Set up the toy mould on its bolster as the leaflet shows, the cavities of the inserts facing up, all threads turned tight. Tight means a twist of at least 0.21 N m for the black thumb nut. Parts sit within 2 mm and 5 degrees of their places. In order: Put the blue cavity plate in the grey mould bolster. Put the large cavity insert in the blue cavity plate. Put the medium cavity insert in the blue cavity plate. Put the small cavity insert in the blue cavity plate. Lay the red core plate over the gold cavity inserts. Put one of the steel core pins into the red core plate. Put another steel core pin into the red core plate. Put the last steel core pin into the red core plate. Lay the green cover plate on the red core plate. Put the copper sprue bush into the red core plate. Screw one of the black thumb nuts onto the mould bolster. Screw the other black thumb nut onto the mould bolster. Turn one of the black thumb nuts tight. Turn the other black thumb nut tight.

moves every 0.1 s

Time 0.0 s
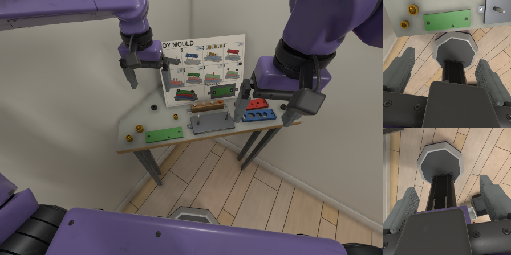C556 R539568299500600500599500489094e609524255 L470581340500600500599500489094e411518281

hold
B501500498
B502500491
B505500481
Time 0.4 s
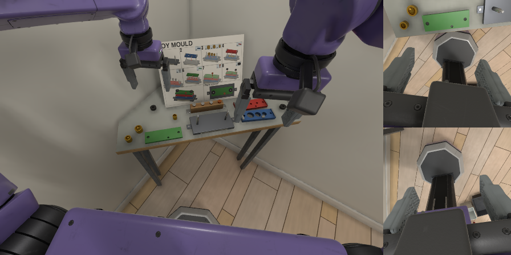C556 R539568299500600500599500489094e609524255 L470580340500600500599500489094e411518280

B507500471
L502500501 B510500462
R502500501 B512499453
R501500500 B514499444
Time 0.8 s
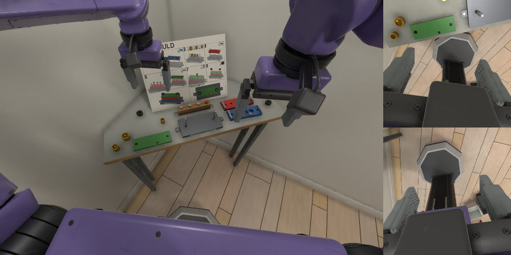C556 R539568299500600500599500489094e608524256 L470580341500600500599500489094e410518278

B516499437
R501500499 L502500500 B518499431
B520499425
B520498420
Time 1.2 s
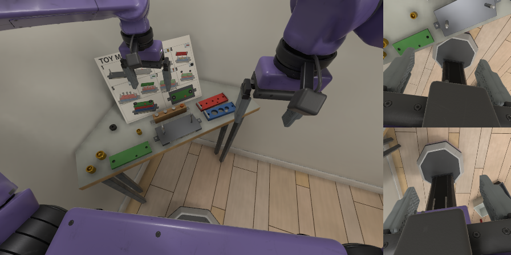C556 R539568299500600500599500489094e608524257 L470581341500600500599500489094e410518277

B521498416
B522498413
R501500499 B523498413
B523498411
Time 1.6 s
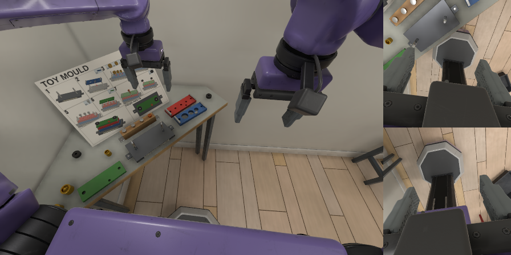C556 R539568299500600500599500489094e608524257 L470581341500600500599500489094e410518277

B523498412
B522498413
B521498417
B520498420
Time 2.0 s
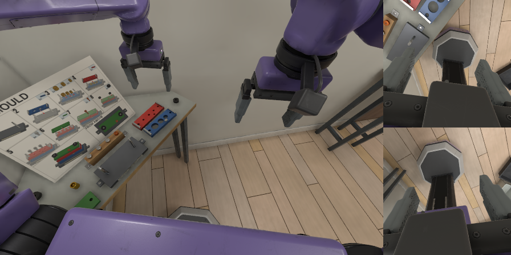C556 R539568299500600500599500489094e608524256 L470581340500600500599500489094e410518277

B520498426
B518499431
B516499438
B514499445
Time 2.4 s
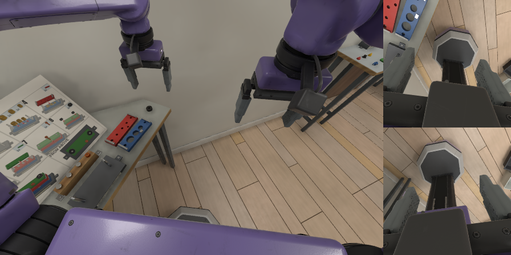C556 R539568299500600500599500489094e608524256 L470581340500600500599500489094e410518278

B512499453
L499499499 B510499462
R499500500 B507499471
B505499481
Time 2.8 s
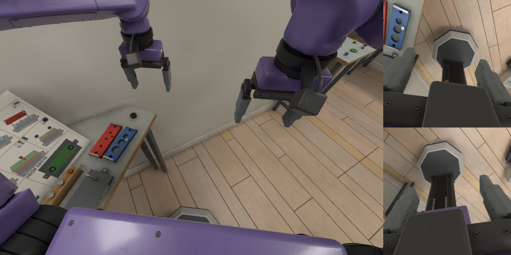C556 R539568299500600500599500489094e609524255 L470581340500600500599500489094e411518280

L498500499 B502499491
R498499499 B501499500
B500499509
B500499518
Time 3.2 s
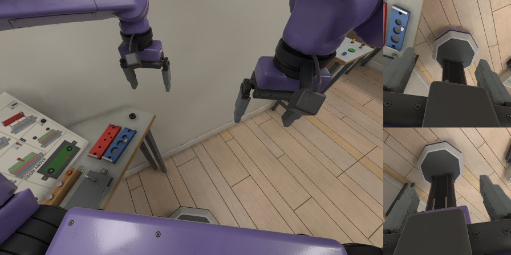C556 R539568299500600500599500489094e609524254 L470580340500600500599500489094e411518281

B499500527
R499500501 L499500500 B500500535
B500500542
L498500499 B500500550
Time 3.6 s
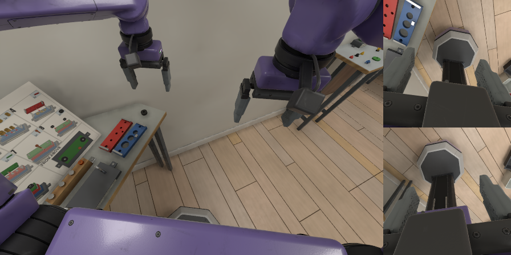C556 R538568299500600500599500489094e609523253 L470580340500600500599500489094e412518282

B500500557
B500500563
B500499569
R499500500 B500499575
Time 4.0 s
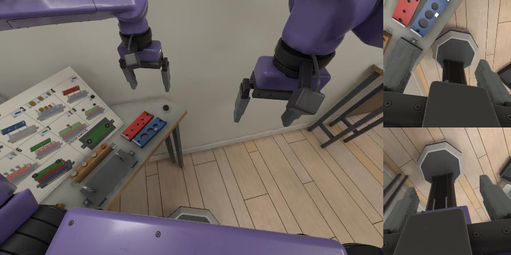C556 R538568299500600500599500489094e610523252 L469581340500600500599500489094e412518283

B501499579
L499500500 B501499583
B500499586
B500499589
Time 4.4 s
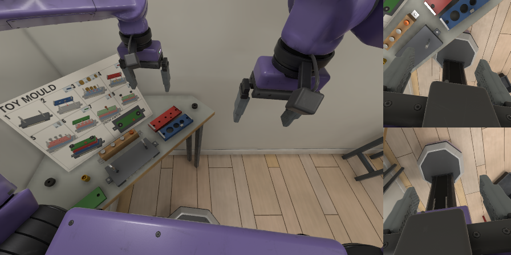C556 R538568299500600500599500489094e610523251 L469581340500600500599500489094e412518283

L499499499 B500499590
B501499591
B501499591
B501499590
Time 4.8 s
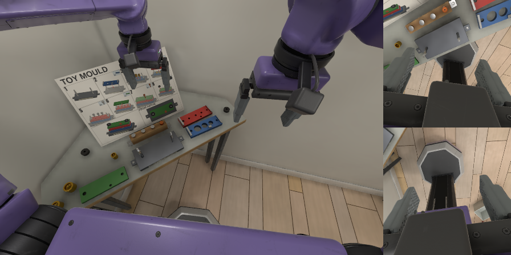C556 R538568299500600500599500489094e610523251 L469581340500600500599500489094e413518283

B501499588
B501499585
B501499582
B500499579
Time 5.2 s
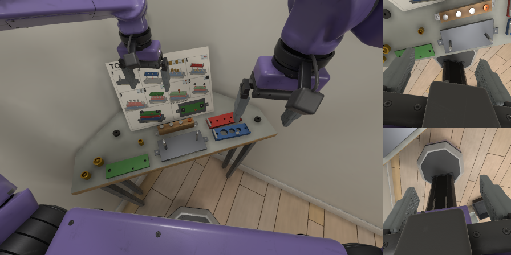C556 R538568299500600500599500489094e610523252 L469580340500600500599500489094e412518283

B501499574
B501499568
L501500500 B501499562
R501500500 B500499556
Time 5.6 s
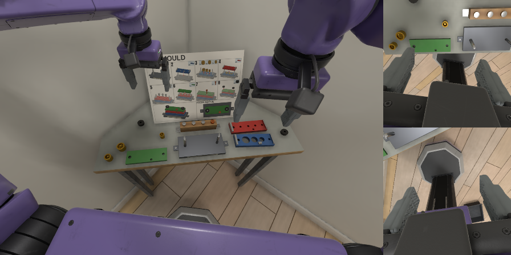C556 R538568299500600500599500489094e610523253 L469581340500600500599500489094e412518282

B501499548
B501499540
B501499533
L502500500 B501499525
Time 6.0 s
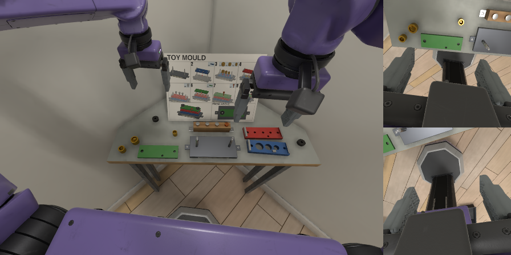C556 R538568299500600500599500489094e609523254 L469581340500600500599500489094e411518281

R501500500 B501499516
B500499508
R502500499
hold
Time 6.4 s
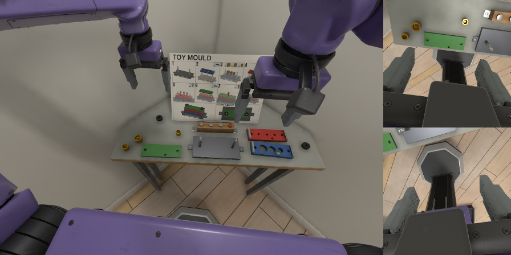C556 R539568299500600500599500489094e609524255 L469581340500600500599500489094e411518280

hold
hold
hold
L500500500
hold
